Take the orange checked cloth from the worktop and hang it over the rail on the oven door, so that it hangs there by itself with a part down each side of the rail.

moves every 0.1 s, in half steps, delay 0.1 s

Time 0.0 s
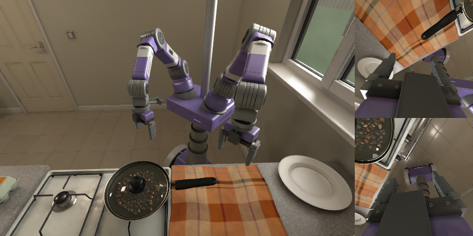C537 R462640406500600500428500570094e472553474 L549619351500600500428500570094e574542419

hold
R503500497500502500500 L506502502500502500500
R509500493500506500491 L512508507501506498491
R521500484500514500500 L524516515501514498500
R533500474499522502491 L539524523501522496486
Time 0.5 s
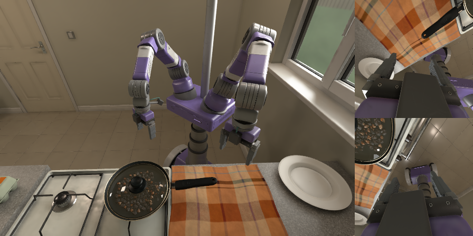C537 R463640405500600500430500572085e472553474 L550620352501600500430500572085e575542420

R543502465499528502500 L554532533501528496500
R552502457499532502491 L563538538502532494491
R555502454499536502500 L568540542502536494500
R556502452499538502489 L570542543502538494489
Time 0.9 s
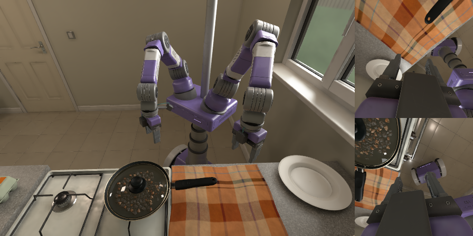C537 R473640397499600500447500585067e478555468 L562627359504600501447501585067e579540424

R556506452499538504500 L570546543502536494500
R555512454499536504494 L568552542503536492494
R553524455499534502500 L565560539503536492500
R549538458499532502500 L559568537502532494500
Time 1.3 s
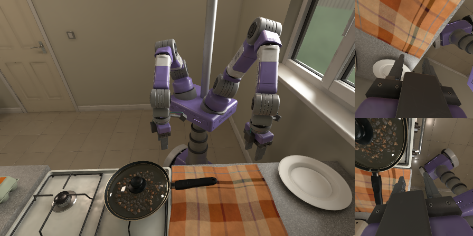C537 R484642387497600500472499596050e488561460 L577638368509600501473502596050e582538429

R541554464497526501500 L550576531501526496500
R534566472497520501500 L542580526501520496500
R525576479498516499500 L533584521501516496500
R519586483500512500500 L524588515501512496500
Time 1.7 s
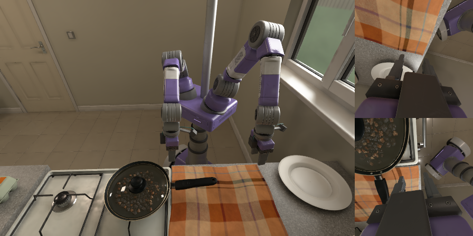C537 R493654380496600500490499600050e495571452 L587654375512599500491501600050e584540426

R514588486500508500500 L519586511501508498500
R514584486499508502500 L517582511501508498500
R512566491 L514564509
R508544495498504499500 L508542507500504500500
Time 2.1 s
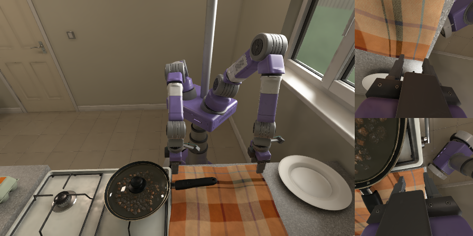C537 R496672377495600501497499600050e498584447 L591672377513599500498500600050e583547415

R503522497 L505522504
hold
hold
hold
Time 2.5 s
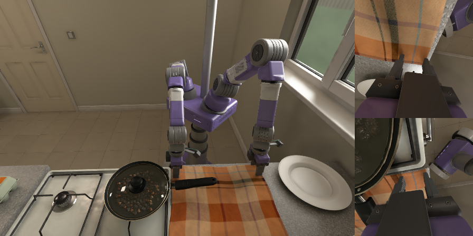C537 R497677377496600500499500600050e499588445 L592676378513599500499500600050e583551410

R500500500
R500502500 L500502500
R500506500 L497506497
R500510500 L495508496
R500510500 L495508496
R500508500 L498506499
